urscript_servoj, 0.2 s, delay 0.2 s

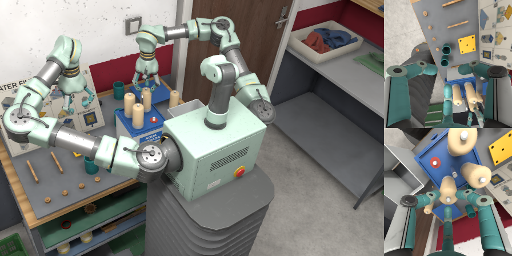R joints 114 16 -107 89 -96 97 -167, 510 -42 1095, 0 0 -100, 91 42 0, 36, tips 0 -26 147, 22 13 147, -22 13 147. L joints 108 52 -83 106 -124 135 21, 451 283 1158, 0 0 -100, 97 26 0, 43, tips 0 30 132, 26 -15 132, -26 -15 132. Torso joints 406. Base. Camera -574 601 2065, 56 -47 -68, -56 -82 11
servoj([1.9848, 0.2735, -1.8760, 1.5469, -1.6772, 1.6870, -2.9079]) # right
rq_move(191) # right
set_thumb([0.000, -0.026, 0.147]) # right
set_index([0.022, 0.013, 0.147]) # right
set_middle([-0.022, 0.013, 0.147]) # right
servoj([1.8798, 0.9085, -1.4554, 1.8415, -2.1634, 2.3596, 0.3699]) # left
rq_move(177) # left
set_thumb([0.000, 0.030, 0.132]) # left
set_index([0.026, -0.015, 0.132]) # left
set_middle([-0.026, -0.015, 0.132]) # left
set_torso([0.406])
set_base([0.000, 0.000, 0.0000])

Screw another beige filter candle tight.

servoj([1.9686, 0.2756, -1.8781, 1.5539, -1.6871, 1.6717, -2.8740]) # right
rq_move(213) # right
set_thumb([0.000, -0.020, 0.146]) # right
set_index([0.014, 0.009, 0.145]) # right
set_middle([-0.015, 0.009, 0.145]) # right
servoj([1.8796, 0.9081, -1.4558, 1.8404, -2.1636, 2.3595, 0.3692]) # left
set_index([0.025, -0.015, 0.132]) # left
set_base([0.000, 0.000, -0.0002])
